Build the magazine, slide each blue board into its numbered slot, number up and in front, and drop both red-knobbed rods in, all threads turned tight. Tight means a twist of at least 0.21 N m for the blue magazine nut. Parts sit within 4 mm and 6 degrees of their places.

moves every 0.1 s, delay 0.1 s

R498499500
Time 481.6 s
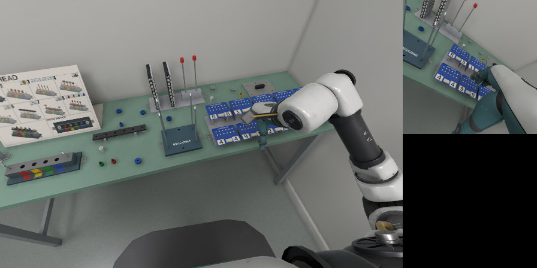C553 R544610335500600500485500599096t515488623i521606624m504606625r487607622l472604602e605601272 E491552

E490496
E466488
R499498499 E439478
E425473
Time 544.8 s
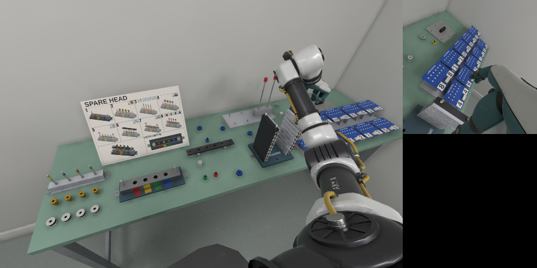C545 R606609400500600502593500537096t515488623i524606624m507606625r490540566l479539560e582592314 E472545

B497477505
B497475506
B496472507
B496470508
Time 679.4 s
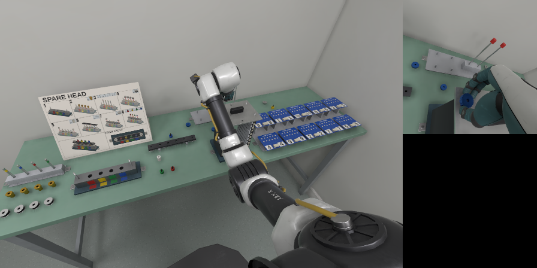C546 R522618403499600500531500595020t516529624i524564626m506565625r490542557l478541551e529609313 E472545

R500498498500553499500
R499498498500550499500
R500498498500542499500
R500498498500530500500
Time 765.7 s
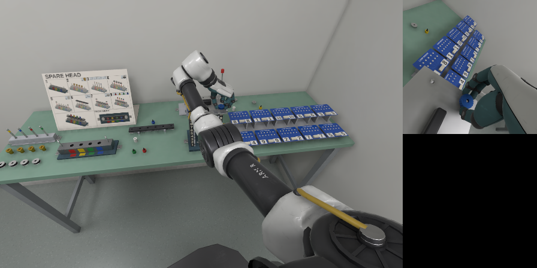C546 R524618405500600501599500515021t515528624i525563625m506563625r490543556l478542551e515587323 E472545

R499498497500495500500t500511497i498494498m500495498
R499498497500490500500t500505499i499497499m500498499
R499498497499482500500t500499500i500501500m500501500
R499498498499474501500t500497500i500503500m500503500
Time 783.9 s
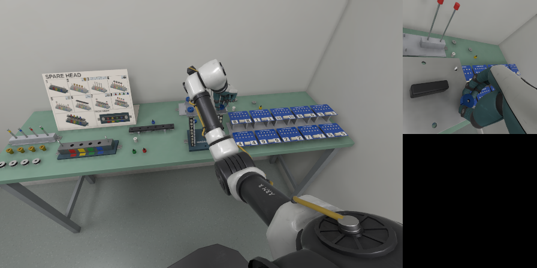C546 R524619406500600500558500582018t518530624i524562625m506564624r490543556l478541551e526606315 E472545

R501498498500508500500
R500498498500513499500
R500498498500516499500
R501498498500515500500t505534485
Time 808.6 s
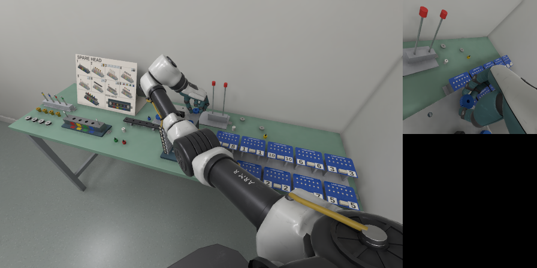C546 R498618398500600500594499535023t516527625i525564626m506565626r490543556l478542551e502592315 E472545

R500499498500450500500t499493499i500509499m500508499r500498503l500499501
R500499499500445500500t499497500i499508499m500505500r500498506l500498505
R500498499500444500500i499504500r500498506l500498504
R501498499500443500500t500502500i499500500m501499500r500500503l501499506
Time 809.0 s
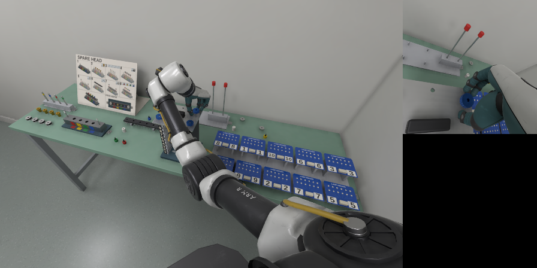C546 R498618398500600500551500586036t515521625i525572625m506572625r490541560l478540553e509606309 E472545

R500498499500442500500r500500502
R500498499500442500500i500498500r500500502l501500504
R499498498500442500500i500499500r500499503l500500502
R499498498500442501500r500500502
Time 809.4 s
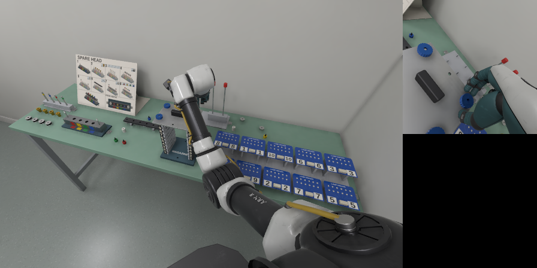C546 R498618398501600500475500597033t515523625i524571626m507571625r490540563l479539558e524611311 E472545

R500498498500442501500r500500502l500500501
R500498499500443501500
R500498499500443501500
R500497499499448501500
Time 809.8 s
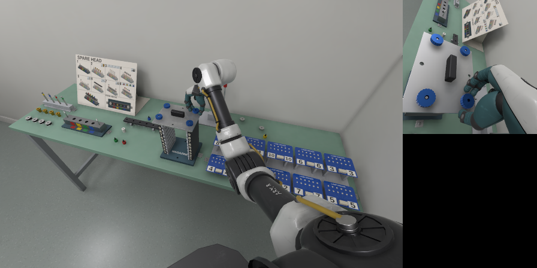C546 R497618398501600500413500550033t515523624i524571626m507571625r490540566l479539560e535602320 E472545

R500497498499455500500
R500497498500460500500
R499498498500467500500
R500498498500473500500
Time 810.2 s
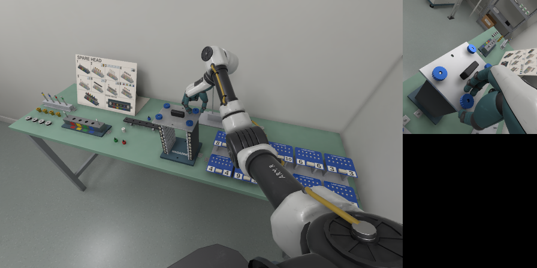C546 R497618398500600500400500490033t515523624i524571626m507571625r490540566l479539560e530586328 E472545

R500498498500479500500
hold
R499497497501496500500
hold
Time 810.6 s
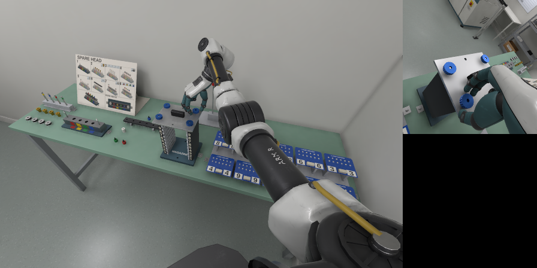C546 R497618398500600499406500467033t515523624i524571626m507571625r490540566l479539560e527575331 E472545

R500498497500500500500
hold
hold
Rt500504500i500495500m500496500
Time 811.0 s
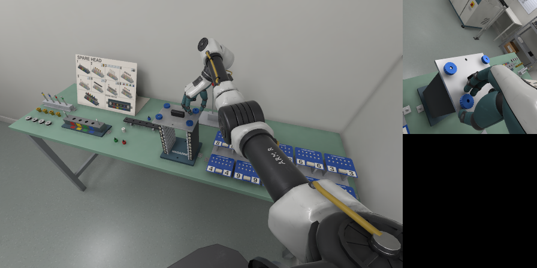C546 R497618398500600500406500467033t515523624i524571626m507571625r490540566l479539560e526575331 E472545

R500498498500501500500t500505500i500494500m500495500
Rt500505500i500494500m500495500
R500498497500502500500t500505500i500494500m500495500
Rt500500499i500499500m500495500
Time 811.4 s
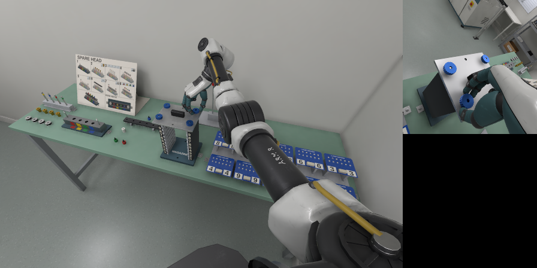C546 R497618398500600499405500468024t515527625i524566626m507566625r490540566l479539560e527576331 E472545

R500498497500503500500t500502499i499498499m500499499
R500498498500511500500t501507498i499496498m499498498r500500499l500500499
R501499498501520500500t501513497i499494498m499496498r500500497l500500497
R500498498501530500500t501512498l501500497
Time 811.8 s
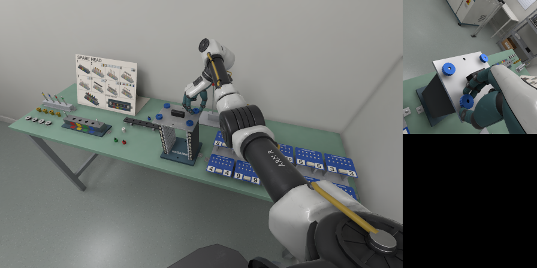C546 R498618398500600499402500478022t515527624i524564625m506565625r490540565l479539559e530584329 E472545

R500498498500536500500i499494499r500500497
R499498498500541500500t502512497i499493498m500494498r500500497l501501498
R499498498500547500500i499492498l501500498
R499498498500551500500t503512497r500500497l500500498
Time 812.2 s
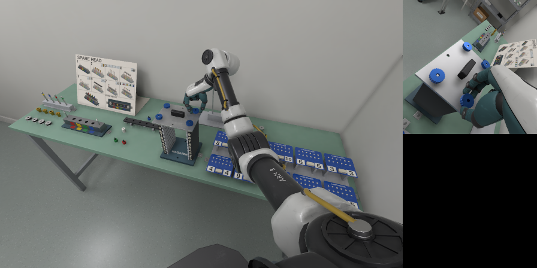C546 R497618398500600500404500528021t514529624i524564626m506565625r490540561l479540556e535601321 E472545

R499498498500553500500t503513496m500493497r500500497l500500498
R499498498500553500500l500500498
R499498498500553500500i498491497r500501498l500501498
R500498498500554500500r500501498l500501498
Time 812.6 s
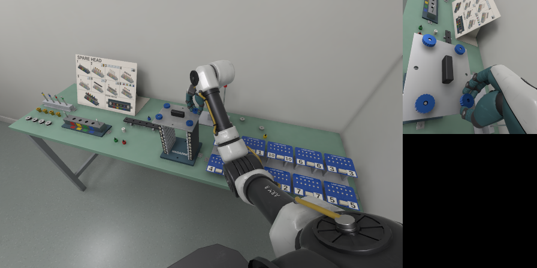C546 R497618398500600500447500585021t514529624i525564626m506565625r490540559l479540553e527611312 E472545

R500498498500554500500
R500498498499554499500
R500498499499553499500i498491498r499501499l500501499
R499498499499554499500
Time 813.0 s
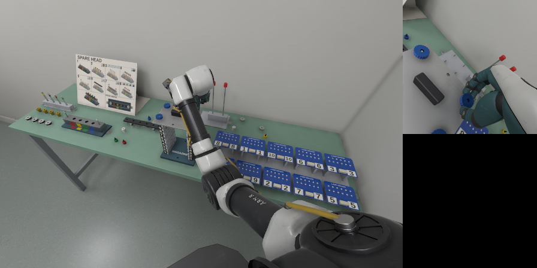C546 R498618398499600500518500598021t515529624i524564625m506565625r490541557l479541552e512609308 E472545

R500498498500553499500
R500498498500551499500m500494498r500502499
R500498498500543499500
R500497498500532499500
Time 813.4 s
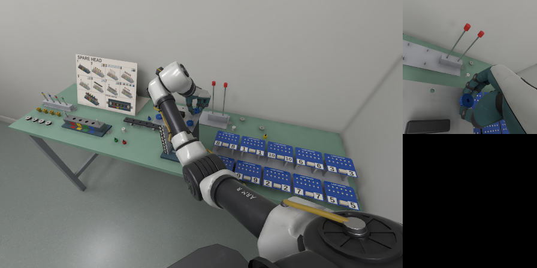C546 R498618398500600500578500563021t515528624i524564626m506564625r490542556l478542551e504597312 E472545

R500498498500517500500
hold
hold
R500498498500496500500t502513497i499493498m499495499
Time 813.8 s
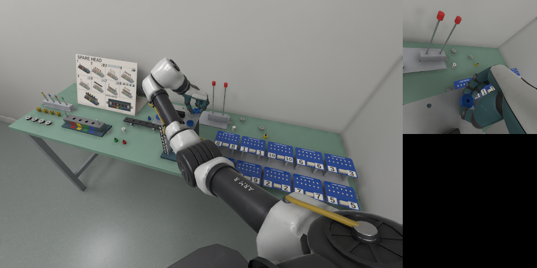C546 R498618398500600500589500545021t515528624i524564626m507564625r490543556l478542551e502593314 E472545

R500498498500491500500t501506499i499497499m500498499
R500498498500483500500t500499500i500501500m500501500
R500498498500474500500t499498500i500502500m501503500
R500498498500462500500t499496500i500504500m500505500
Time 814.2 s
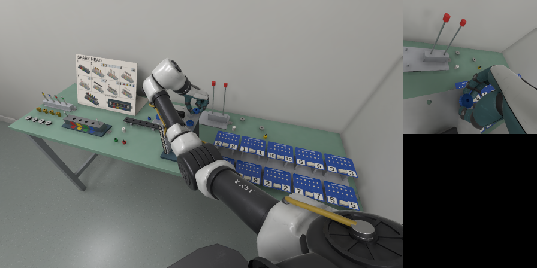C546 R498618398500600500581500559023t516527624i524565626m506565625r490543556l478542551e504599312 E472545

R499498499500453500500t499495500i500506500m500506500r500499502l500499501
R500498499500449500500t500497500i500506499m500504500r500498506l500499503
R500498499501447500500i500503499r500498504l501497504
R500498499501447500500r500497505l501498505
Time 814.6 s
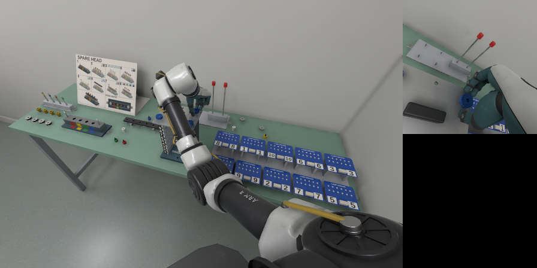C546 R498618398500600499531501595033t515523624i524572625m507570625r490541559l478541553e513609308 E472545

R499498499500447500500i500499500r500498504l500500503
R499498499500447500500l500500503
R499498498500446500500r500500502l500500503
R500498498500447501500r500500502l500500502
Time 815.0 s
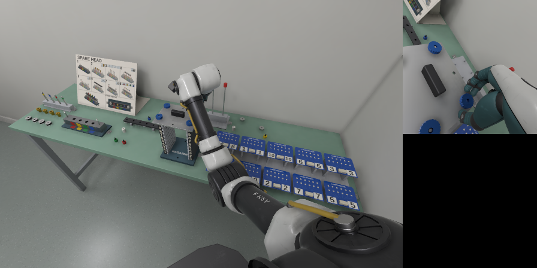C546 R498618398501600500459500591033t515523624i524571625m507571625r490539564l478539557e527610312 E472545

R500498498500448501500l501500502
R500498499499448501500r500501501
R500498499499449500500r500501501
R500497499500452501500
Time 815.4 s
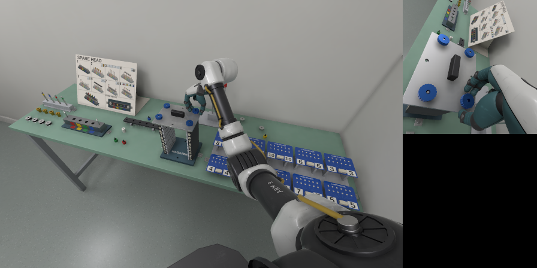C546 R497618398501600500409501541033t515523624i524571625m507571625r490540565l479539560e534600321 E472545

R499498498500456501500
R499497498500462500500
R499497498500468500500
R500497498500475500500
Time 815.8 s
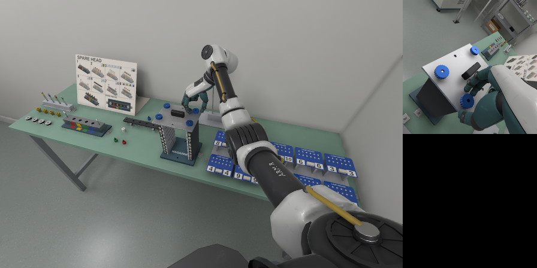C546 R497618398500600500401500485033t515523624i524571625m507571625r490540566l479539560e529583329 E472545

R500498498500485500500
R500498497
hold
hold
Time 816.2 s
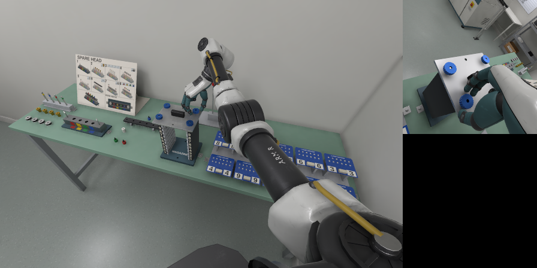C546 R497618398500600499406500467033t515523624i524571625m507571625r490540566l479539560e527575331 E472545

hold
Rt500505500i500496500m500496500
hold
R499498497500501500500t500505500i500496500m500496500
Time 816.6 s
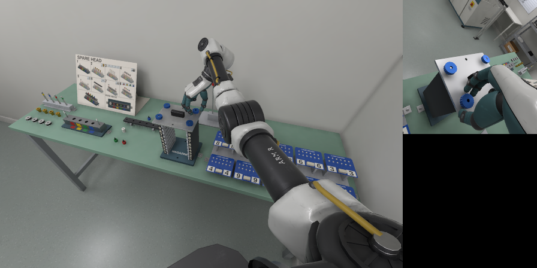C546 R498618398500600499406500467027t515526624i524568625m507568625r490540566l479539560e526575331 E472545

Rt500504500i500496500m500496500
R500498497501502500500t500499500i500496500m500496500
R500498498501503500500i500496500m500498500
R500498498500511500500t500502500i499500500m499500500
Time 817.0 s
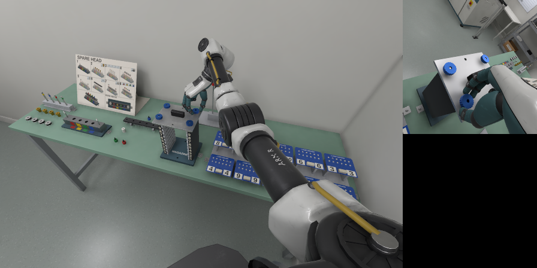C546 R497618398500600500405500470024t515526625i524565625m507565625r490540566l479539560e527578331 E472545

R500498498500520500500t500508498i499498499m499497499r500500499l500500499
R500499498500530500500t501513497i499496499m499495498r500500497l500500497
R500499498500536500500t501513497i499494499m500494498
R500498498500541500500t502510498m500495498r500500497
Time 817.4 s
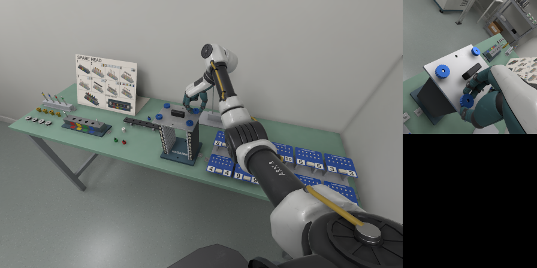C546 R497618398500600500400500506021t514529624i524565625m506565625r490540564l479539557e533593325 E472545

R499498498500547500500t502510498i499493498m500494498r500500497l501501497
R499498498500551500500t502511497m500493497
R499498498500553500500t502513496i499492497r500500497
R499498498500554500500i499493498r500500497l500500498
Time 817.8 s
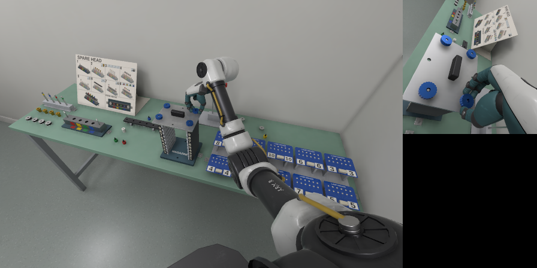C546 R497618398500600500426500567021t514529624i524564625m506565625r490540561l479540555e533607316 E472545

R499498498500554500500l500500498
R500498498500554500500r500501497l500500498
R500498498500553499500
R499498499500554499500t502512497l500501498
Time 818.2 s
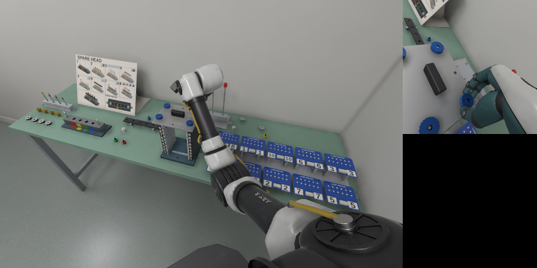C546 R498618398499600500490500600021t515529624i524565625m506565625r491541557l479540552e520611309 E472545

R499498499499554499500
R500498499499553499500r499501499
R500498499500553499500
R500498498500551499500
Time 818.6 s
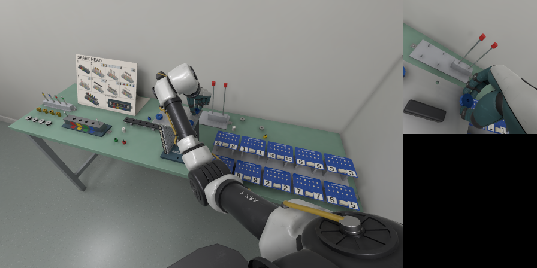C546 R498618398499600500559501580021t515529624i524564625m506564625r490541556l478541551e507604310 E472545

R500498498500543499500t502513496r500502500l500501500
R500498498500531499500
R500497498500517500500
hold
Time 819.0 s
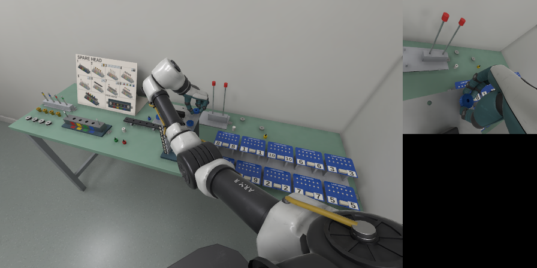C546 R498618398500600500589500546021t515529624i524564625m506564625r490543556l478542551e502593314 E472545

R501498498500501500500
hold
Rt502512497i499494498m500495499
R500497498500497500500t500506499i499497499m500498499
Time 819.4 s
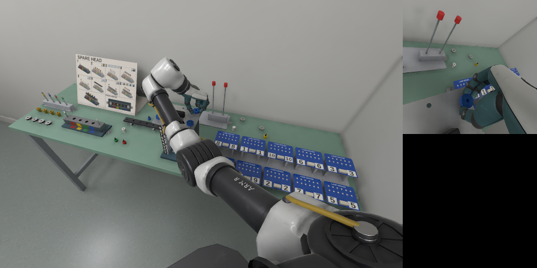C546 R498618398500600500589500545021t515528624i524564625m506564625r490543556l478542551e502593314 E472545

R500497498500493500500t500499500i500501500m500501500
R500498498500485500500t500498500i500503500m500503500
R500498498500477500500t500496500i500505500m500505500
R499498499500466500500
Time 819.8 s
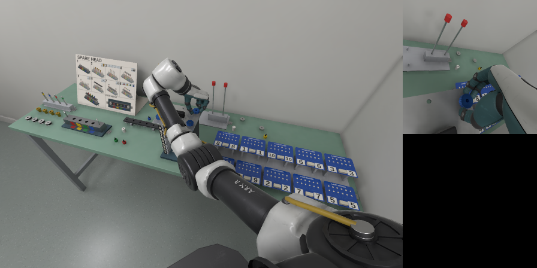C546 R498618398500600500580500561027t515525624i524567625m506567625r490543556l478542551e504598312 E472545

R499499499500456501500i500503500
R500499499501449500500m500502500r500500503l500500503
R500498498501447500500i500501500r500498506l501498505
R500498498501448500500r500499504l501497506
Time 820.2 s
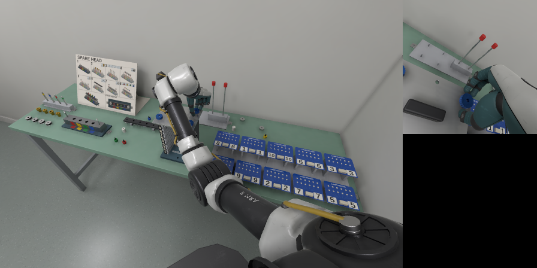C546 R498618398500600500526500597032t515523624i524570625m506570625r490543559l478542554e512609308 E472545

R499498499500448500500r500498506l500499503
R499498499500447500500r500498503l500500502
R499498499500447500500r500498503l500500502
R500498498500447501500r500500502
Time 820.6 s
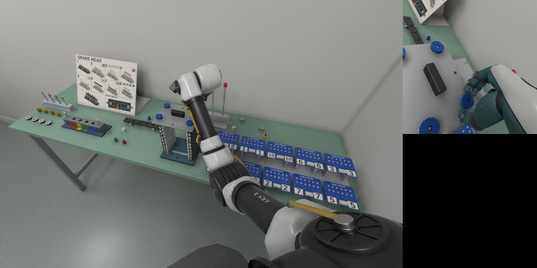C546 R497618398501600500456500590032t515523624i524571625m506570625r490540564l478540557e526610312 E472545

R500498498499447501500
R500498498499447500500l500500501
R500498499500448500500
R500497499500450501500l500499501
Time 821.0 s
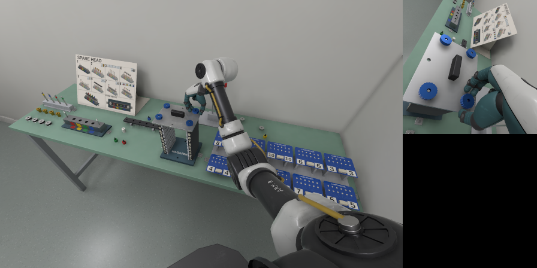C546 R497618398501600500407501538032t515523624i524571625m506570625r490540566l478540559e534601320 E472545

R500497499500455501500
R500497498500459501500
R499498498500467500500l501500500
R499498498500472500500
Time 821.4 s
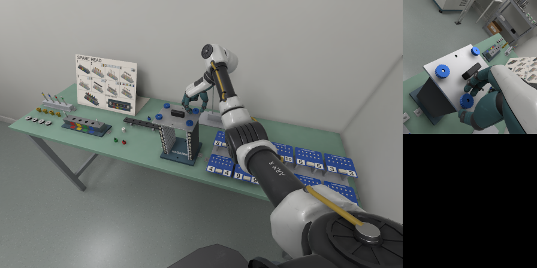C546 R497618398500600500402500483032t515523624i524571625m506570625r490540566l478539560e530585329 E472545

R500498498500482500500
R500497497500492500500
R500498497500498499500
hold
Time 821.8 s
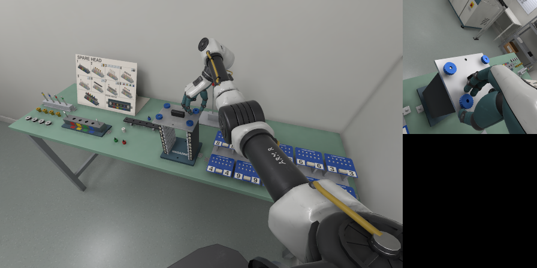C546 R498618398500600499406500467032t515523624i524571625m506570625r490540566l479539560e527575331 E472545

hold
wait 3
R500498497
hold
hold
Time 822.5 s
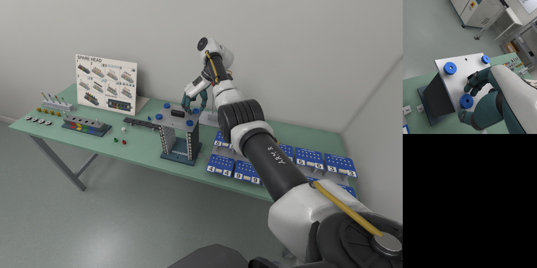C546 R497618398500600499406500467032t515523624i524571625m506570625r490540566l479539560e526575331 E472545

R500498497
hold
hold
Rt500505500i500495500m500496500
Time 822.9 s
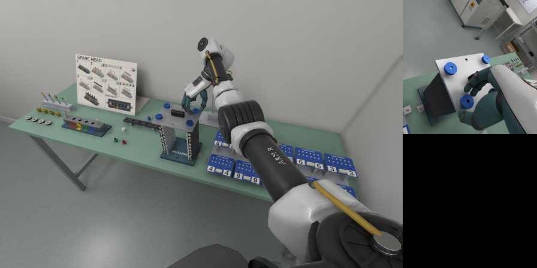C546 R497618398500600499406500467032t515523624i524571625m506570625r490540566l479539560e526575331 E472545

R500498497501501500500
Rm500496500
R500499497500502500500t500499500i500495500m500496500
Rt500499500i500495500m500496500
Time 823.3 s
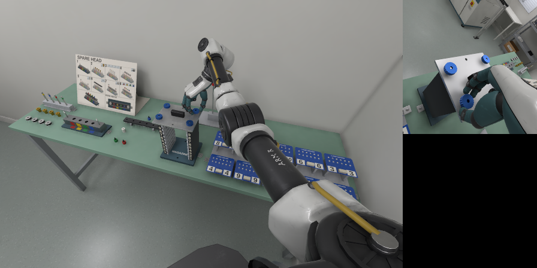C546 R498618398500600500405500468024t515527624i524566625m506567625r490540566l479539560e527577331 E472545

R499499498500503500500i500495500m500501500
R500498498500511500500t500504499i499499499m500499499
R500499498500522500500t501510498i499498499m500497499r500500498l500500498
R500499498500532500500t501512497i499496498m500495498r500500497
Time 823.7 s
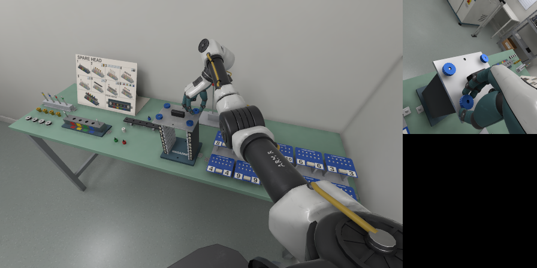C546 R498618398500600500403500478023t515526624i524563625m506566625r490540566l479539560e530585329 E472545

R500498498500538500500t501512497i499494498m500494498l501500497
R500498498500542500500t501513497i499493498m499493498r500500497
R499498498500547500500r500500497l501501497
R499498498500552500500
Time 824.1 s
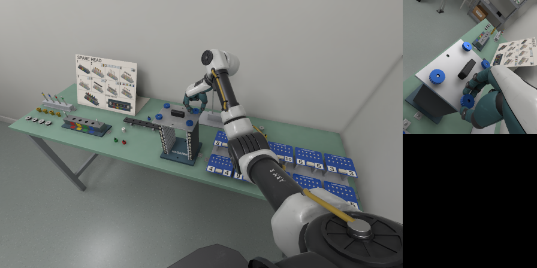C546 R497618398500600500404500530021t514529624i524563625m506566625r490540562l479539556e535601320 E472545

R499498499500554500500t502511497r500500497l500500498
R500498499500554500500l500500498
R500498499500554500500m500493497r500501497l500500498
R500499499500554499500
